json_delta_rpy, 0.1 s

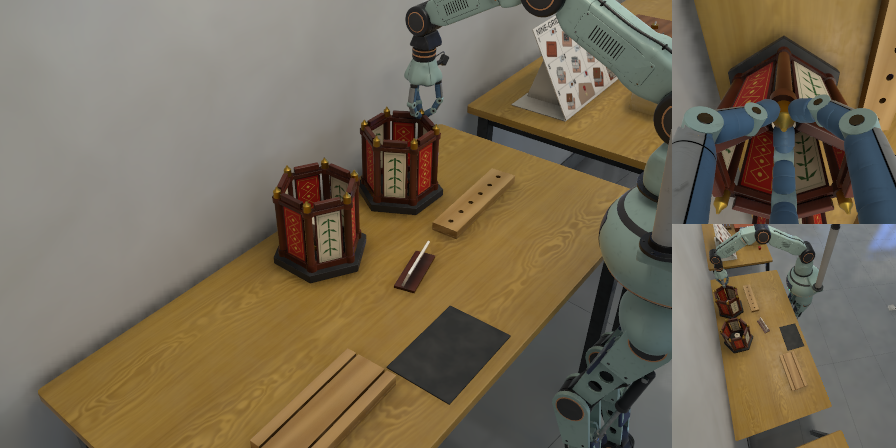R 648 -28 207, 1 1 -100, -86 51 0, 10, tips 0 -13 144, 11 6 145, -12 7 145. Base. Camera -317 1346 1069, 55 -59 -59, -75 -66 -4

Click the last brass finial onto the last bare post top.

{"arm": {"position": {"x": 0.2, "y": 0.0, "z": -4.6}, "grip": 0.32}}
